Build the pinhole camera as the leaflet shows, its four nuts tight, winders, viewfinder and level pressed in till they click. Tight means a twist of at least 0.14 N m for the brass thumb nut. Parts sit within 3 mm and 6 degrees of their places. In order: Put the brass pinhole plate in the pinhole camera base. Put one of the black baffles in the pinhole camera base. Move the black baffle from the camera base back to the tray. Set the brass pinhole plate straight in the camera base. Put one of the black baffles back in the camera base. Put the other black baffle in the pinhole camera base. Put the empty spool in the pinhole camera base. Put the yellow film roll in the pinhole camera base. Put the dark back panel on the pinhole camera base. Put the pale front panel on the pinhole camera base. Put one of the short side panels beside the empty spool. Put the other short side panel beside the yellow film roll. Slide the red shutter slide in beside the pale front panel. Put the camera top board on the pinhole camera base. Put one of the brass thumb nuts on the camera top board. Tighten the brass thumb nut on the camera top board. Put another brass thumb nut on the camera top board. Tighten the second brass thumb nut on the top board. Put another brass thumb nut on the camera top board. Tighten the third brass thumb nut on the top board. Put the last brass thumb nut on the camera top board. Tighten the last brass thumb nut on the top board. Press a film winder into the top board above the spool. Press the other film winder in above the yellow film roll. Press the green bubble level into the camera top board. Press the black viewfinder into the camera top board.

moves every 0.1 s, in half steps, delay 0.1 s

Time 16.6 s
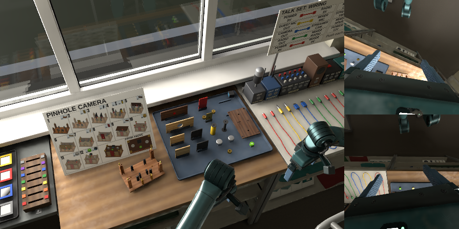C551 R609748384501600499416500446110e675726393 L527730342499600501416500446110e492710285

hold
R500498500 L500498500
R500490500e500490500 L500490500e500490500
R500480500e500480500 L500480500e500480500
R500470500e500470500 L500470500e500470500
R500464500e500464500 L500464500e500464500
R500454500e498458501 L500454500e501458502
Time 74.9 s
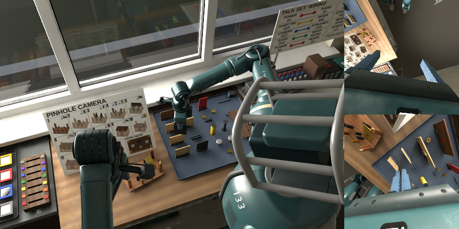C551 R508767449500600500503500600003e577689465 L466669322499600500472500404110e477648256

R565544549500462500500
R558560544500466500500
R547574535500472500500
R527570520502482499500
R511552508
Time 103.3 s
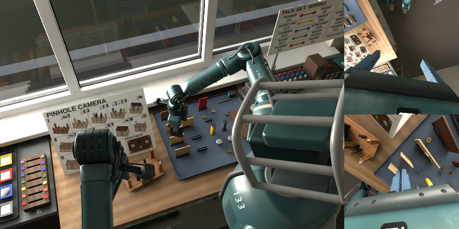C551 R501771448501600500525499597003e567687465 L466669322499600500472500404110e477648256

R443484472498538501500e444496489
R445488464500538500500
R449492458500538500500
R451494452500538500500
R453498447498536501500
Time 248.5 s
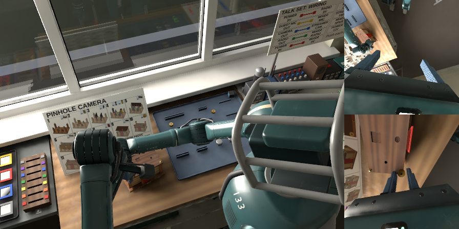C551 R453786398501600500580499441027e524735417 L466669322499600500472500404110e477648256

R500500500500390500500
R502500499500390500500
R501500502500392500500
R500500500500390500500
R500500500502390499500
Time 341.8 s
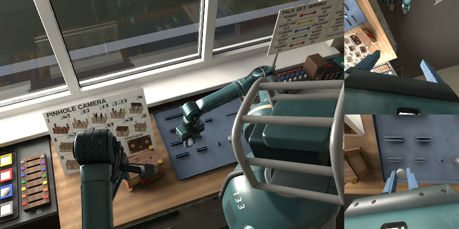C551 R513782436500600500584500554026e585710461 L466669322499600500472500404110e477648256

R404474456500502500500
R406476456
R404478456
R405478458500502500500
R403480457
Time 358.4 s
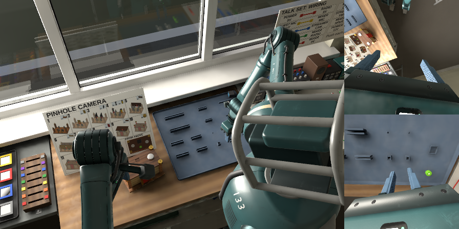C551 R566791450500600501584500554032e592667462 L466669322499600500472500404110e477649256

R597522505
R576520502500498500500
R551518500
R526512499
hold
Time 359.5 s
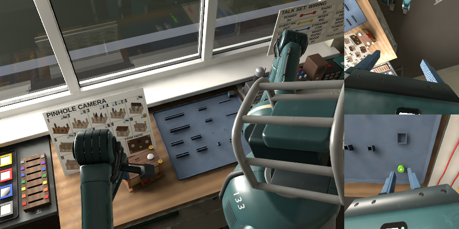C551 R589799451500600500583500555032e600672460 L466669322499600500472500404110e477648256

R500530500e502532504
R498518501e501520502
Re500508500
hold
R500498500499500498468
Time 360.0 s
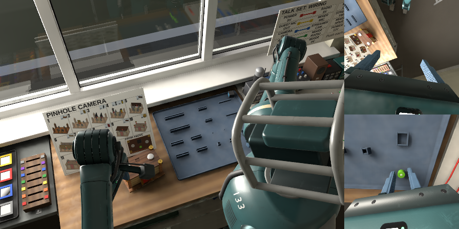C551 R589804451500600500583500555032e600676461 L466669322499600500472500404110e477649256

hold
hold
hold
hold
hold
R493484499
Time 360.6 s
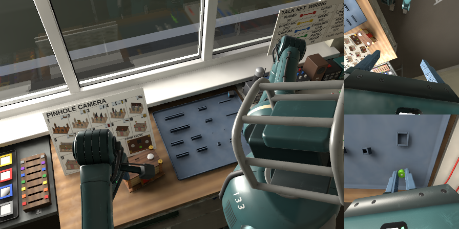C551 R589804451500600500583500555018e600676461 L466669322499600500472500404110e477649256

R478468499
R446464503503500501500
R417468501
R397470502500502500500
R392472500
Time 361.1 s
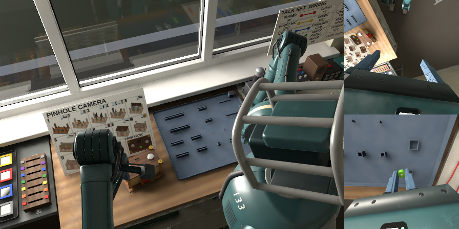C551 R578797452500600501584500555018e598671461 L466669322499600500472500404110e477649256

R390474496
R391474494
R392476491500502500500
R390476487
R392476482500502500500
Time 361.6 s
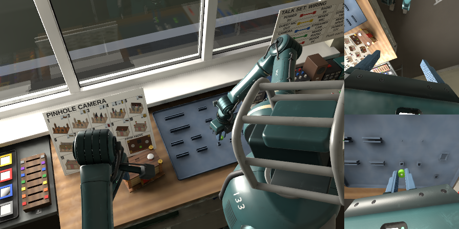C551 R549790451501600500584500554018e596678462 L466669322499600500472500404110e477649256

R392476478
R394478472
R394480468501502502500
R398480462e434580491
R400480456500502500500e421572486
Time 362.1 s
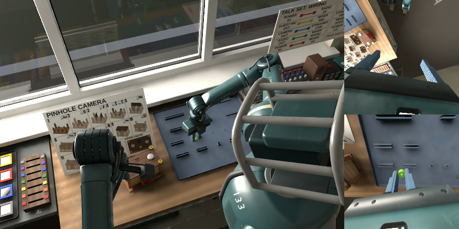C551 R520784444500600499585500553018e586700463 L466669322499600500472500404110e477649256

R401480449
R404482446
R404484441502502499500
R408486439
R410488434501502502500
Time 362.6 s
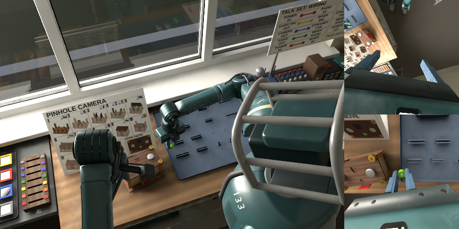C551 R494779431501600499586499552018e563718457 L466669322499600500472500404110e477649256

R413492432
R416498433
R423504439
R445518457500502500500
R471526476
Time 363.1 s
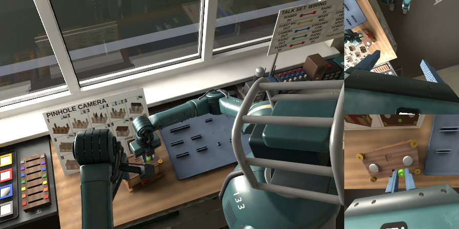C551 R471778414501600500586499551018e539725444 L466669322499600500472500404110e477648256

R489520492
hold
hold
hold
R501502502
R503506501
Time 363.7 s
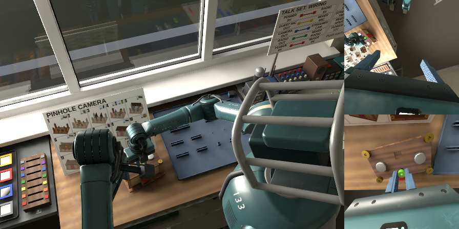C551 R467782411501600500587499550018e535726440 L466669322499600500472500404110e477649256

R502510499
R502512499
R500512500
R500512500
R500510500
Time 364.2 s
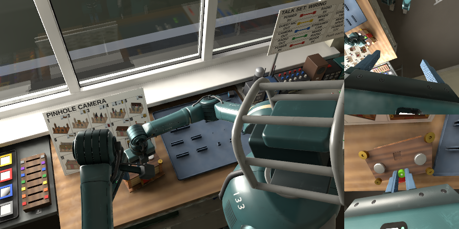C551 R467784411501600500587499550018e535727440 L466669322499600500472500404110e477649256

R500510500
R500512500
R500514500
R500500500
hold
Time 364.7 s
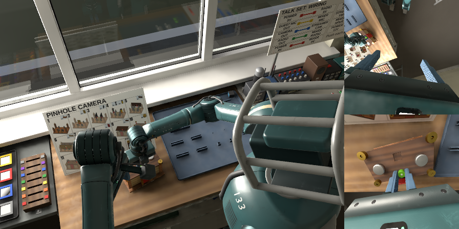C551 R467786411501600500587500550018e535727439 L466669322499600500472500404110e477648256

hold
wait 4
R500498500
hold
hold
R500498500500500500515
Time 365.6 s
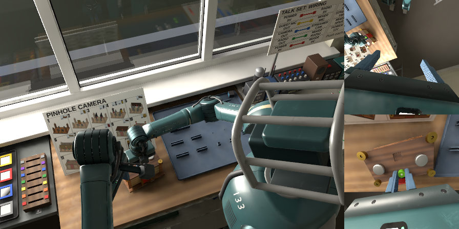C551 R467786411501600500587499550018e535727439 L466669322499600500472500404110e477649256

R500498500500500500506
hold
hold
hold
hold
R503478501
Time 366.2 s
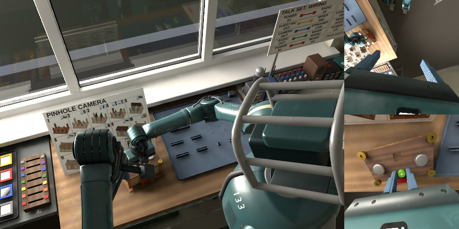C551 R467785411501600500587500550024e535727439 L466669322499600500472500404110e477649256

R508458507500500500518
R528456531500502500500
R550466556502506499500
R565478573503508501500
R571490581503508501500
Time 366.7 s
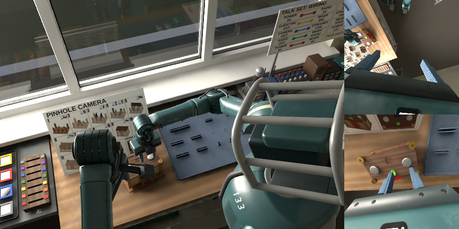C551 R474776419500600501588499548042e541724446 L466669322499600500472500404110e477649256

R573496585503508501500
R575500584503508501500
R575504584503508501500
R575508584503508501500
R575508584501506502500
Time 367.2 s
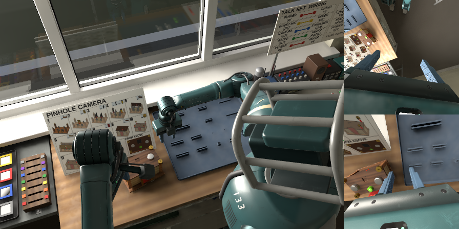C551 R495776442499600503591500541042e565715458 L466669322499600500472500404110e477649256

R575510584501508502500
R575510584503508501500
R575512584504508500500
R576514586503508501500
R577514585502508499500
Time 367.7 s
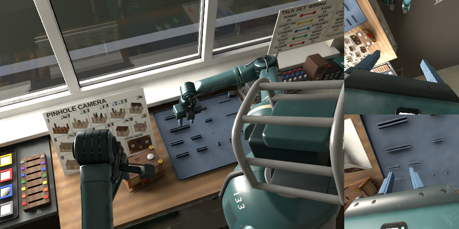C551 R515778464498600506594500534042e585699463 L466669322499600500472500404110e477649256

R575514584502508499500
R575516584503508501500
R575516584503508501500
R577516583504508500500
R575516584504508500500
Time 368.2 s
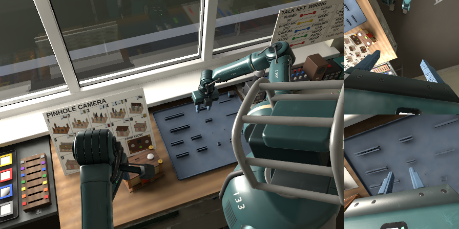C551 R535782486498600508596500527042e594685463 L466669322499600500472500404110e477649256

R577518583504508500500
R575518584503508501500
R574520582503508501500
R577522583504508500500
R577522583504508500500
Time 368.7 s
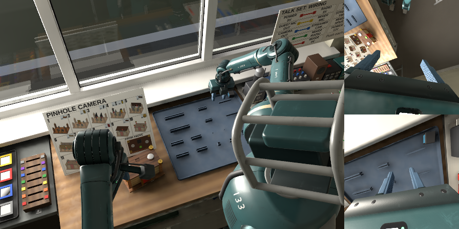C551 R556787509497599511598500520042e595682463 L466669322499600500472500404110e477649256

R573522581504506500500
R568522574502506499500
R554522559502506499500
R537518540
R518510520
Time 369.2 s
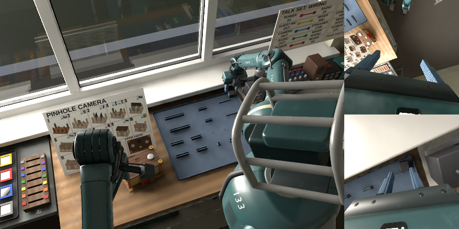C551 R573793527498599513599501514042e593692463 L466669322499600500472500404110e477649256

R505502506
R500500500
hold
R500502500
R499510498
R498520496
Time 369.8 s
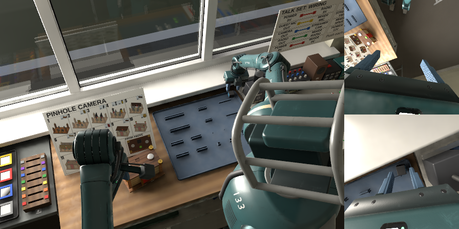C551 R574795529498599513599500514042e592696463 L466669322499600500472500404110e477649256

R498526496500498500500
R499528498
R500526500
R500522500
R500512500
